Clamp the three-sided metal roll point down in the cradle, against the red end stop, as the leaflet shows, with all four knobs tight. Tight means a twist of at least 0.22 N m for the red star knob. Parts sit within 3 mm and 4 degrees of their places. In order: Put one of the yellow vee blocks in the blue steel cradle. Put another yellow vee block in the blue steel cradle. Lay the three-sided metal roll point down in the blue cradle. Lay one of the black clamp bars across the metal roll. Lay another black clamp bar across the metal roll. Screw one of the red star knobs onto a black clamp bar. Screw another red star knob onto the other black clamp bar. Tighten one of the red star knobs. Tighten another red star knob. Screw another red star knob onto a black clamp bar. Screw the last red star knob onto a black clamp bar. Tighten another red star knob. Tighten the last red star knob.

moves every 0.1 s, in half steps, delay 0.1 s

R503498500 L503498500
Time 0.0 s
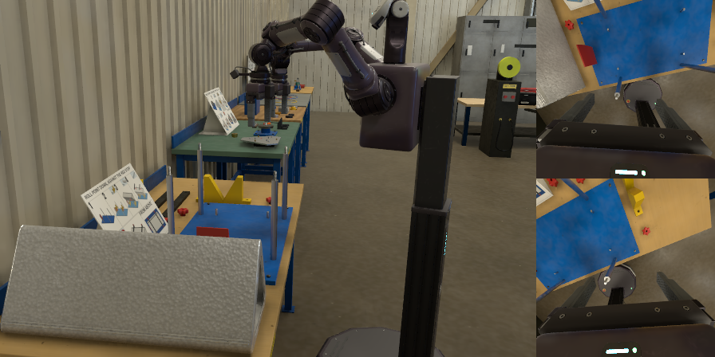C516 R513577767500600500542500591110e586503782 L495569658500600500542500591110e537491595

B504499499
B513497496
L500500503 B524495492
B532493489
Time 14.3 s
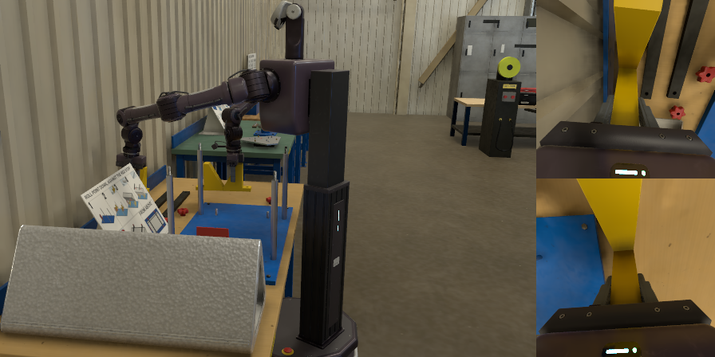C516 R465658808501600500509500600040e511549850 L361652756492600501599508487040e418562704

R509482511500502503500e505488504 L506482502503502500500
R512472524e515476513 L512466507503504500500
R517462537500502503500 L520450510502504501500
R525450553500502503500 L528430516502504501500e491474496
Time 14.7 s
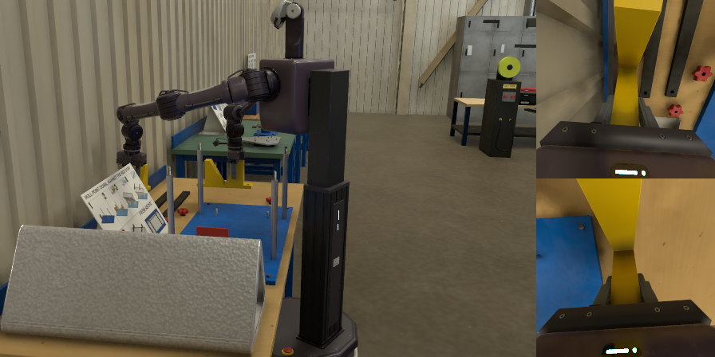C516 R467655812500600500510500600040e513546852 L362648757492600501599508485040e417561704

R529440566499502504500 L535408523504504501500e488452499
R536438573 L541396525e487436498
R536436576500504503500 L545392523503498500500e489424502
R534438569 L541388518
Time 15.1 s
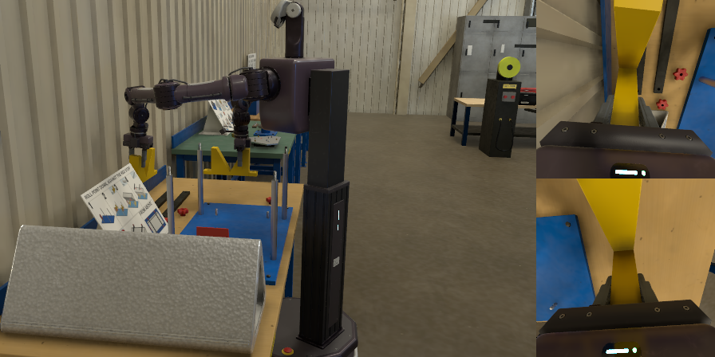C516 R473643827499600500511500599040e526537860 L370629762492600501598508483040e416551700

R526446559500502503500 L538388513503498500500
R519462541 L532392504
R511472525500502503500 L528390498503498500500e515398506
R506484512 L523390492503500500500e524400505
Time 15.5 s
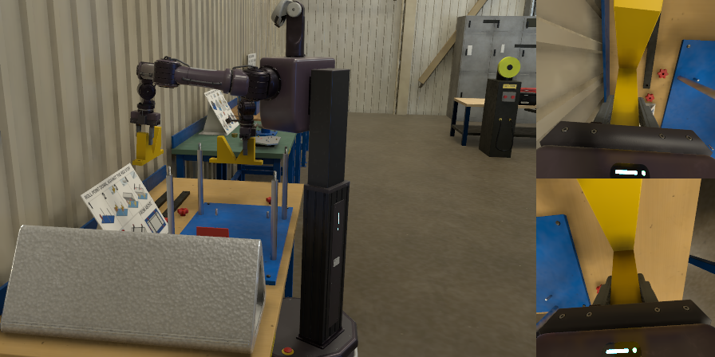C516 R478634838499600500513500599040e539531864 L377606764492600501598508485040e416532698

L518390486503504500500e528410503
L514396478503512500500e530420497
L509410467502522501500e530430492
L508434461502532501500e529442487
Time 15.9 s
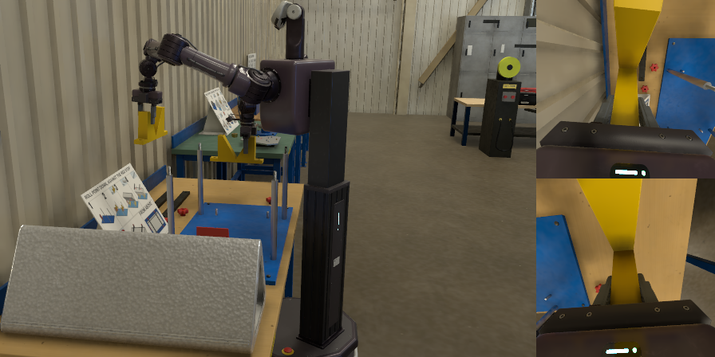C516 R478633839499600500513500599040e541531865 L380585760493600501597507478040e422512696

L507458463502538501500e525458486
L508480471500534500500e513480492
L507492483500526500500e504492498
L505498494e498500503
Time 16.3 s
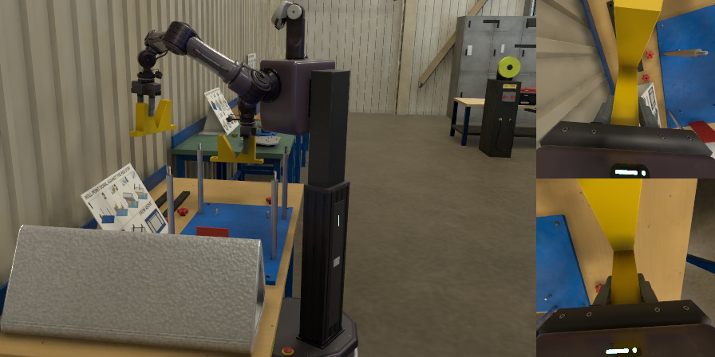C516 R478633839499600500513500599040e541531865 L381578753494600501588506453040e428503691

hold
L506494499503500500500
hold
hold
